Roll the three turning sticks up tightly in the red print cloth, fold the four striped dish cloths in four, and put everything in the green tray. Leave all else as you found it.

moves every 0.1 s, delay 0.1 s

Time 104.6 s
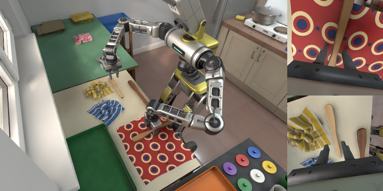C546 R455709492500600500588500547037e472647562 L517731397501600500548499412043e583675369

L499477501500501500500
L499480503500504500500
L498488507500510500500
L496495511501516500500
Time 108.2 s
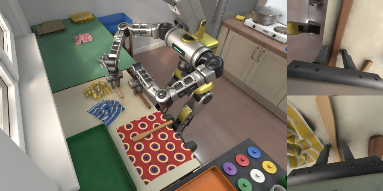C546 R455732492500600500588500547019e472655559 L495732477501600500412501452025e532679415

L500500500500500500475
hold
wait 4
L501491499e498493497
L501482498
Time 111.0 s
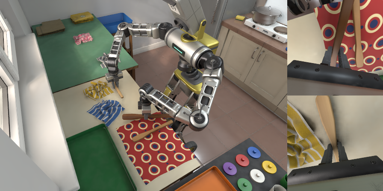C546 R455732492500600500588500547017e472655559 L509720411500600500509500400020e569674373

L507500468499481499500
L506500473500482499500
L505499478500482500500
L505500483499482500500
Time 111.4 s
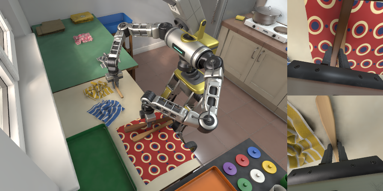C546 R455732492500600500588500547017e472655559 L511720399501600500536500407020e576672370

L504505489499487500500
L503511493500493500500
L502515495
L502516496500499500500
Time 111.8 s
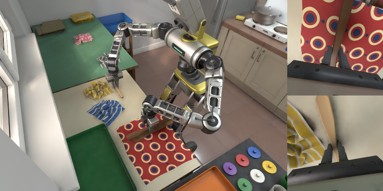C546 R455732492500600500588500547017e472655559 L513724396501600500548500412020e579673370

L501511499
hold
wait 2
L500501500
L500503500
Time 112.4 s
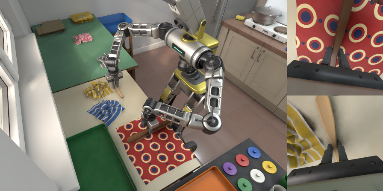C546 R455732492500600500588500547017e472655559 L513727395501600500548499412020e580674370

L500504500
L500504500
hold
hold
L500502500
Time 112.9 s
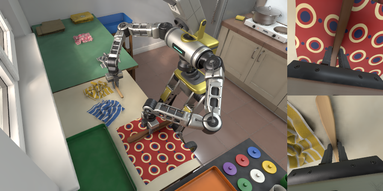C546 R455732492500600500588500547017e472655559 L513727395501600500548500412020e580674370

L500501500500499500514
L500501500
hold
hold
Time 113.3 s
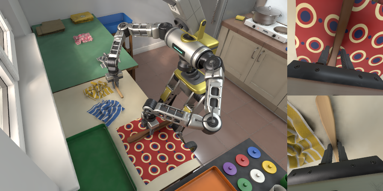C546 R455732492500600500588500547017e472655559 L513727395501600500549500413034e580675370

L500499500500500500512
hold
hold
R500498500 L500498499
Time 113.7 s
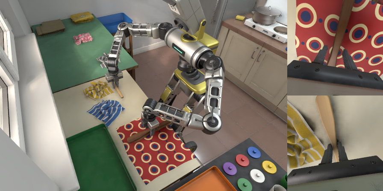C546 R455732492500600500588500547017e472655559 L513727395501600500549500413046e580674370

R500495500 L500494499
R500489500 L500484499
R500484500 L500476499
R500484500 L500476500
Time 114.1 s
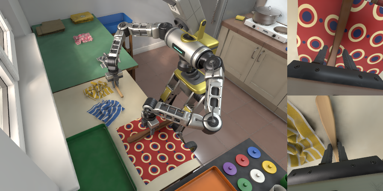C546 R455728492500600500588500547017e472653560 L513722395501600500549500413046e580672369

R500488500 L500482500
R500493500 L500490499
hold
hold
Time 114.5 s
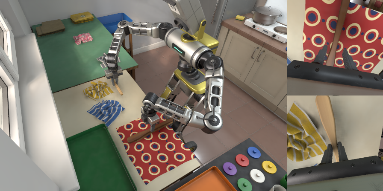C546 R455724492500600500588500547017e472652560 L513716395501600500549500413046e579671369

hold
R503499496500495500500 L499499499500507500497e500495498
R506497492500490500500 L497498496500514500495
R511494486500488500500 L495496492500517500500
